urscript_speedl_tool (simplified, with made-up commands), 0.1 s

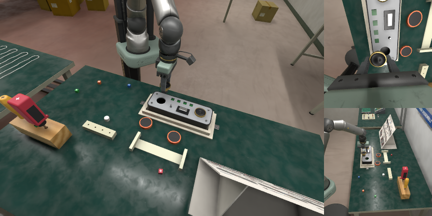R 43 419 501, 0 100 0, -36 0 -93, 48. Base. Camera 550, 5 76 65, 100 -6 0

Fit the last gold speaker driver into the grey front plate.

speedl(in_tool([-0.011, 0.056, 0.158, 0.00, 0.00, 0.00]), a=5)
rq_move(166)
set_base([0.000, 0.000, 0.00])
